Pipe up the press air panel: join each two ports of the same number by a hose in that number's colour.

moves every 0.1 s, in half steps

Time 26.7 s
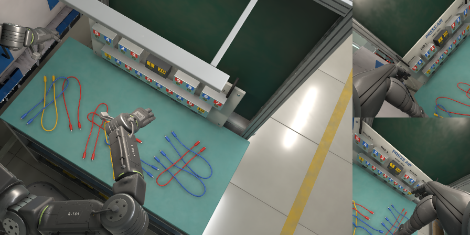C567 R511804361500600500562500578081t513490603i518589604m503590605r489590602l476588586e504732271 L429804430500600500438500422080t513510603i518411604m503411605r489410602l476412586e338751414

R498498499 L498498499
R498500499 L498500499
R497508497e500508503 L498508499e503508500
R497518497e500520503 L497518497e503518500
R497528497e500532503 L498528496e503530500
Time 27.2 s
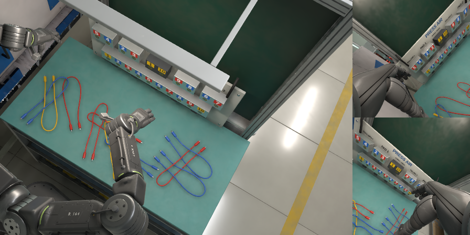C567 R511806361500600500562500579081t513490603i518589604m503590605r489590602l476588586e504733271 L429806430500600500438500422080t513510603i518411604m503411605r489410602l476412586e338753414

R500536497e500540503 L500536497e503542500
R500546497e500548503 L498546499e503550503
R500556497e502554504 L498556499e503556503
R496498502 L497500500
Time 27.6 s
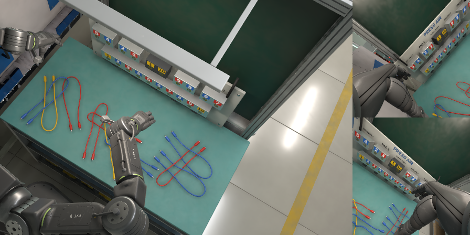C567 R512810360500600500562500578081t513490603i518589604m503590605r489590602l476588586e504738271 L429809429500600500438500422080t513510603i518411604m503411605r489410602l476412586e338757413

hold
L497500500
hold
hold
hold
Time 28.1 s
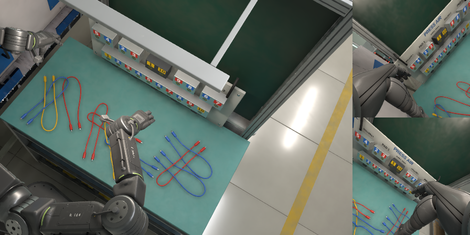C567 R511809361500600500562500578081t513490603i518589604m503590605r489590602l476588586e504738271 L429809429500600500438500422080t513510603i518411604m503411605r489410602l476412586e338757414

B502493503
B506482508
B511468514
R508502494 B515457518
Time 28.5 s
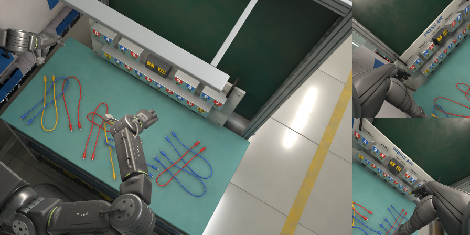C567 R516809362501600500560500580081t513490603i518589604m503590605r489590602l476588586e511738272 L432810428501600500440500420080t513510603i518411604m503411605r489410602l476412586e342757410

B519448521
B521442523
B522440524
B521442524
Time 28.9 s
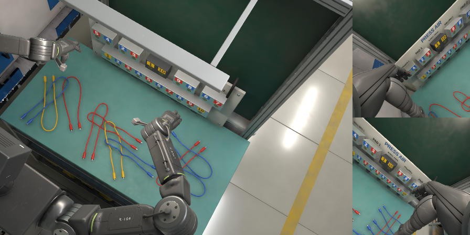C567 R538809362500600500555500584081t513490603i518589604m503590605r489590602l476588586e535738272 L450809423500600500445500416080t513510603i518411604m503411605r489410602l476412586e358757400

B519448522
B515456518
B511467514
B507479509
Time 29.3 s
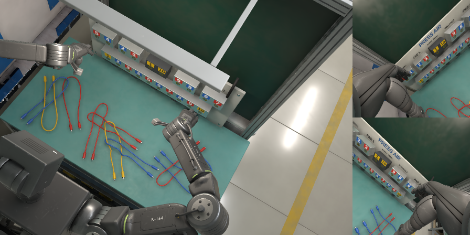C567 R551809363500600500550500586081t513490603i518589604m503590605r489590602l476588586e555738274 L460809420500600500450500414080t513510603i518411604m503411605r489410602l476412586e371757392

hold
hold
hold
hold
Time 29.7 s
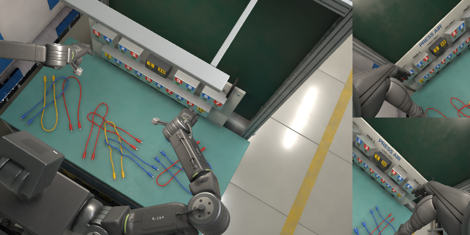C567 R550809364500600500550500587081t513490603i518589604m503590605r489590602l476588586e557737275 L459809420500600500450500413080t513510603i518411604m503411605r489410602l476412586e372757391

hold
hold
hold
Li499500500m500508500r500503501
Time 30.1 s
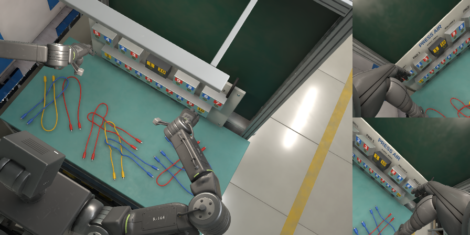C567 R552809364500600500550500587081t513490603i518589604m503590605r489590602l476588586e557738274 L460810420500600500450500413080t513510603i518411604m503411605r489410602l476412586e373757391

Li497500500m500529494r500520500l501510505
Li496500500m501547476r501549484l504536503
Li496500500m502542464r502551462l506553484
Lm502524467r502534457l505543462
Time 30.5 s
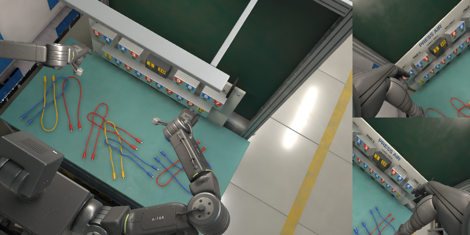C567 R551809364500600500550500587081t513490603i518589604m503590605r489590602l476588586e557738274 L460809420500600500450500413062t513510603i513411604m505460577r491463578l481459582e373757391

Ll502519462
Lm500502493r501501490
Lm500500495r500500498l500499493
Lr500499496
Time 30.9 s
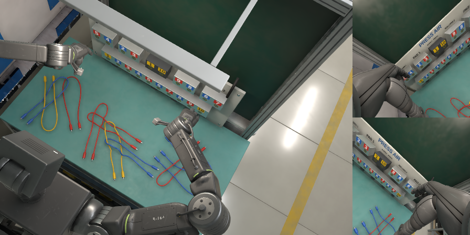C567 R551809364500600500550500587081t513490603i518589604m503590605r489590602l476588586e557738274 L460810420500600500450500413060t513511603i513412604m505463564r492467559l482467551e373757391

Ri499500500m500492500r500497501
Ri497500500m500471494r500480500l501490505 Ll500500499
Ri496500500m501453476r501451484l504464503
Ri496500500m502458464r502449462l506447484
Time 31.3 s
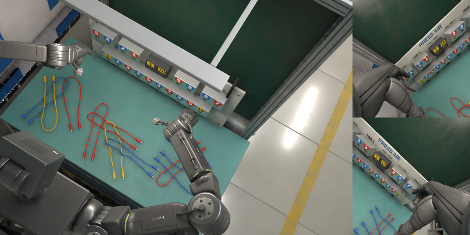C567 R551809364500600500550500587068t513490603i514589604m503551592r490554596l479564592e557738274 L460809420500600500450500413060t513511603i513412604m505463562r492466555l482467550e373757391

Rm502476467r502467457l505457462
Rr501490471l502481462
Rm500498493
Rm500500495l500501493
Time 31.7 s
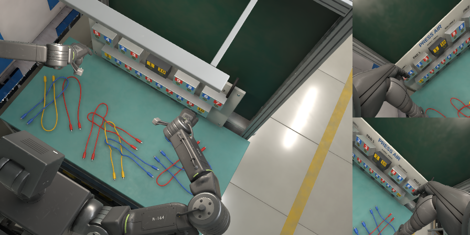C567 R551809364500600500550500587060t513489603i513588604m505536566r491533559l482533552e557738274 L460810420500600500450500413060t513511603i513412604m505463562r492466555l482467550e373757391

Rr500500498
L505502491495498496500
Rr500500498 L515506479485496487500
Rr500500498 L532512462468492473500
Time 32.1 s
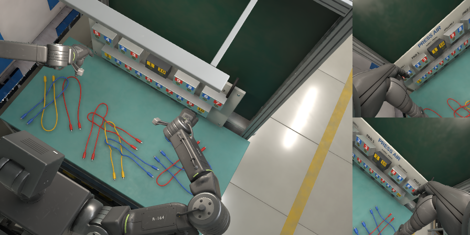C567 R551809364500600500550500587060t513489603i513588604m505537562r491533557l482533551e557738274 L462810418504600495451498413060t513511603i513412604m505463562r492466555l482467550e373757391

L549514442451486459500
L565510426431478445500e495548509
L576496415412470434500e495560509
L583474411393460423500e489572507
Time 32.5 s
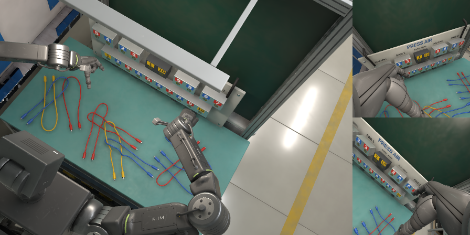C567 R551809364500600500550500587060t513489603i513588604m505537562r491533556l482533551e557738274 L474811405537583459459475412060t513511603i513412604m505463562r492466555l482467550e372764393

L584448416374452417500e492578504
Re500502503 L579422431355444414500e489586501
L567404455337442417500e493594496
L554394483323442421500e494602492
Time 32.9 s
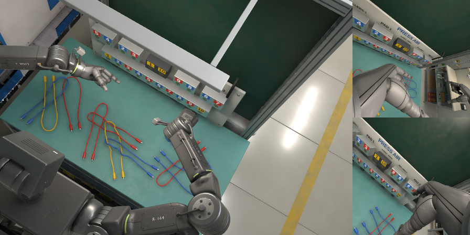C567 R551809364500600500550500587060t513489603i513588604m505537562r491533556l482533551e557738274 L489795393579505439460428443060t513511603i513412604m505463562r492466555l482467550e371777393

L538404511311444427500e498606487
L521428541303446433500e505614481
L500468568293446441500
L481518591288446447500
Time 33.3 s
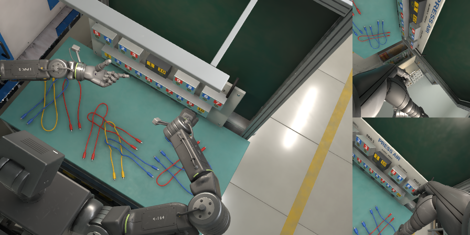C567 R551809364500600500550500587060t513489603i513588604m505537562r491533556l482533551e557738274 L493782402576436509436426521060t513511603i513412604m505463562r492466555l482467550e371794391

L461576603285446455500
L442634597285446463500e493626434
L428680573287446470500e485618422
L416714534294446478500e480608412
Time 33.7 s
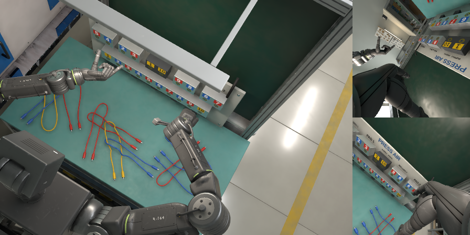C567 R551809364500600500550500587060t513489603i513588604m505537562r491533556l482533551e557738274 L483806421550491586413496550060t513511603i513412604m505463562r492466555l482467550e369815381

L410724489303448486500e476592407
L407718445316452492500e471578405
L409696413332456497500e469562406
L415666389348462500500e471550410
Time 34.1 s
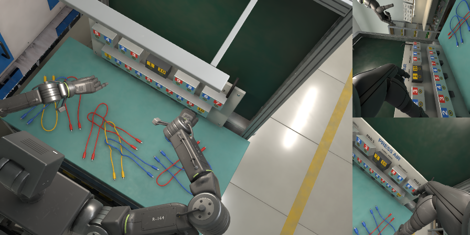C567 R551809364500600500550500587060t513489603i513588604m505537562r491533556l482533551e557738274 L467845412529575559406533504060t513511603i513412604m505463562r492466555l482467550e364829365

L422632382366468504500e473538417
L430600384384474504500e475528427
L441570396405478507500e479518438
L453546413425484505500e483512452
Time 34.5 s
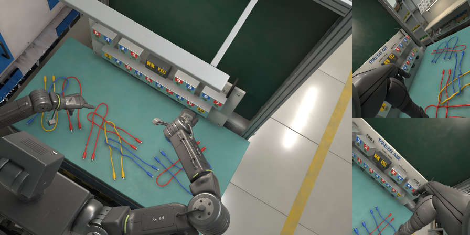C567 R551809364500600500550500587060t513489603i513588604m505537562r491533556l482533551e557738275 L455863392522598504407522470060t513511603i513412604m505463562r492466555l482467550e359834351

L468528436446488505500e489508467
L478516461469494503500e493504481
L490506481
hold
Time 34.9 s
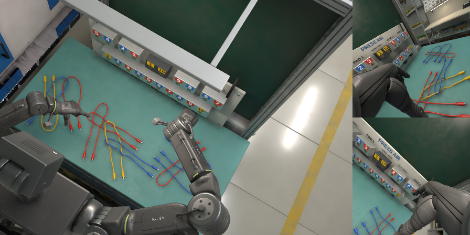C567 R551809364500600500550500587060t513489603i513588604m505537562r491533556l482533551e557738275 L452865385521597486408514463060t513511603i513412604m505463562r492466555l482467550e357835346

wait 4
L498498496
hold
hold
L497498497
hold
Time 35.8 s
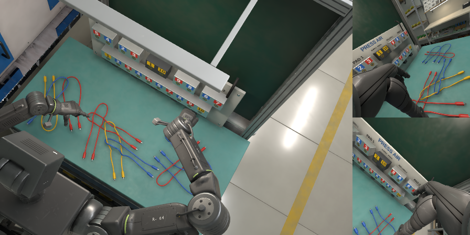C567 R551809364500600500550500587060t513489603i513588604m505537562r491533556l482533551e557738275 L451865384520597486408514463060t513511603i513412604m505463562r492466555l482467550e357835346

hold
hold
R504494495503498500500
R515486494510494498500
R531476492518486494500e509512455
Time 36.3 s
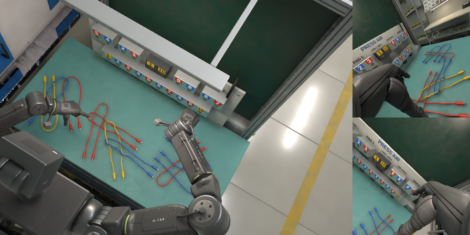C567 R553808364501600503548497588060t513489603i513588604m505537562r491533556l482533551e558738273 L451865384520597486408514463060t513511603i513412604m505463562r492466555l482467550e356835346

R546466486526478491500e512522429
R554458480537470487500e514536409
R553452474547464482500e515558392 L500500497
R546450471556458474500e513582385
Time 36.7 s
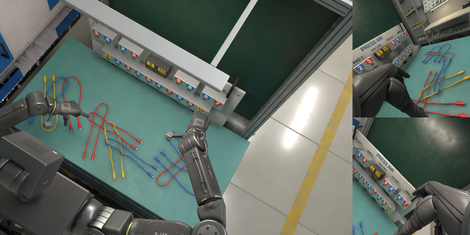C567 R562801361506596526531474591060t513489603i513588604m505537562r491533556l482533551e560744259 L451865384521597486408514463060t513511603i513412604m505463562r492466555l482467550e356834346

R548462467558452462500e509602387
R559494464555450444500e504616402
R559536464546448429500e500626422
R537576468539446420500
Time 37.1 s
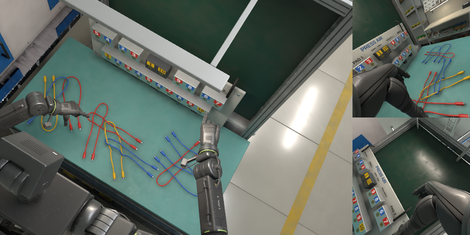C567 R572800356523578558489443581060t513489603i513588604m505537562r491533556l482533551e561762241 L451865384521597486408514463060t513511603i513412604m505463562r492466555l482467550e357834346

R498610475531438416500
R452634486526428417500
R404652493521416419500
R361660498519406425500
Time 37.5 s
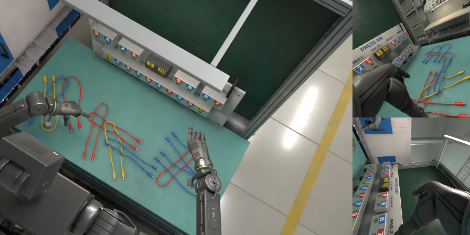C567 R564822355525554580432451554060t513489603i513588604m505537562r491533556l482533551e560785237 L452865384520597486408514463060t513511603i513412604m505463562r492466555l482467550e357835346

R331662493517400430500e494608547
R320654484516398438500e494592557
R325638475515400445500e496574564
R342622467513406453500e496560564
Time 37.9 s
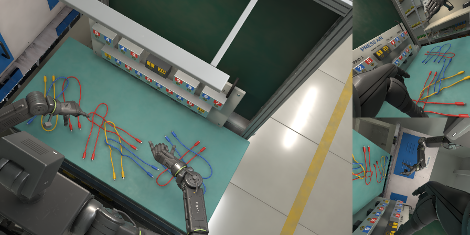C567 R533848354491541591402481499060t513489603i513588604m505537562r491533556l482533551e559803246 L451865384520597486408514463060t513511603i513412604m505463562r492466555l482467550e357834346

R368600462509416461500
R400578463507432470500
R432554469504452480500
R463530479502472488500
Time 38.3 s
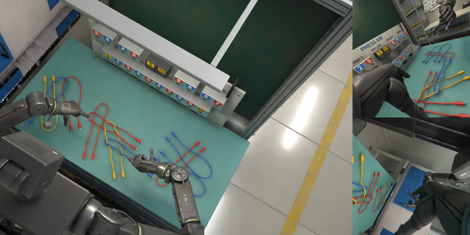C567 R515861348464540584408499461060t513489603i513588604m505537562r491533556l482533551e558810254 L451865384520597486408514463060t513511603i513412604m505463562r492466555l482467550e357834346

R483512489
hold
hold
R500498500498500499500
hold
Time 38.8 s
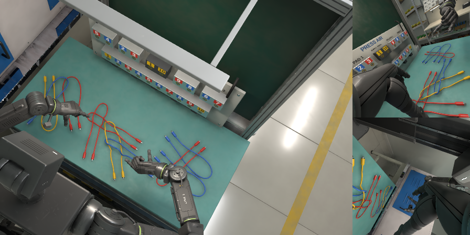C567 R514862347462541583409500458060t513489603i513588604m505537562r491533556l482533551e558811255 L451865384520597486408514463060t513511603i513412604m505463562r492466555l482467550e357834346

L498498499
hold
Re504498501 Le502506504
hold
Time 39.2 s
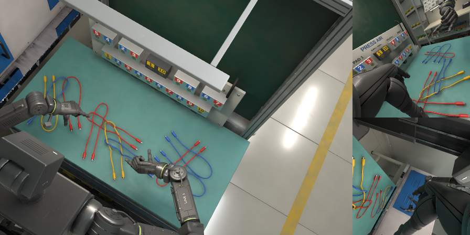C567 R514862347462541583409500458060t513489603i513588604m505537562r491533556l482533551e558811255 L451865384520597486408514463060t513511603i513412604m505463562r492466555l482467550e357835346

Re506506500 L498498499e500516506
Re505510497 Le501518508
Re507514495 Le499522510
Re507514495 Le500524513
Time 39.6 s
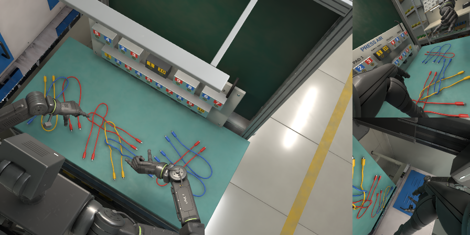C567 R514862347462541583409500458060t513489603i513588604m505537562r491533556l482533551e559812255 L451865384520597486408514463060t513511603i513412604m505463562r492466555l482467550e356837347

Re507516495 Le500526513
Re507518495 Le501528514
R498496499e507520495 L498498499e501530517
Re506522492 Le501534517
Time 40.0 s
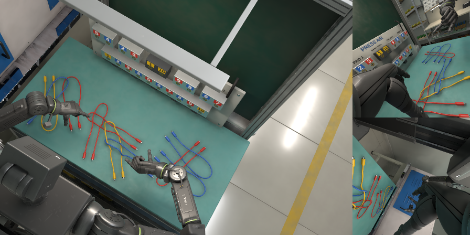C567 R514862347462541583409500458060t513489603i513588604m505537562r491533556l482533551e560814254 L451865384520597486408514463060t513511603i513412604m505463562r492466555l482467550e356842350

Re506524492 Le502536520
Re508526494 Le503538521
Re508526494 Le503540524
Re508528494 Le505542525
